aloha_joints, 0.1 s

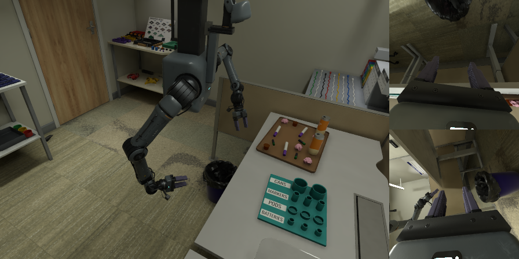R joints -39 24 -48 60 35 66 -72, 32 -144 533, 78 62 -10, -8 -6 -100, 41. L joints 49 90 -100 132 -19 -25 69, 291 314 706, 35 -26 -90, 60 80 0, 70. Torso joints 314. Base. Camera 349 -1094 1581, -23 80 -56, 95 30 4
[0.857, 1.569, -1.749, 2.306, -0.332, -0.438, 1.200, 0.74, -0.674, 0.415, -0.845, 1.050, 0.604, 1.149, -1.249, 0.43, 0.314, 0.000, 0.000, 0.000]

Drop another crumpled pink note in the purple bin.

[0.942, 1.630, -1.640, 2.324, -0.504, -0.329, 1.279, 0.74, -0.674, 0.416, -0.845, 1.051, 0.604, 1.148, -1.249, 0.43, 0.314, 0.000, 0.000, 0.000]
